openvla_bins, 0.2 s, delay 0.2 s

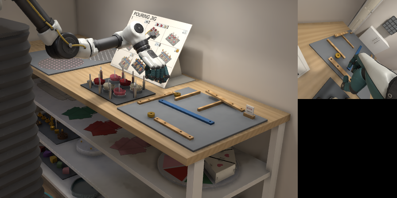R 29 -67 1684, -2 93 38, 79 25 -56, 16, tips 17 25 106, 17 69 108, 6 44 74, -10 40 67, -21 39 60. Base. Camera 1447, 1 -92 -38

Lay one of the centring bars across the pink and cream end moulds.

133 141 131 126 141 133 43 128 128 128 128 128 128 128 128 128 128 128 128 128 128 128 128 128 128
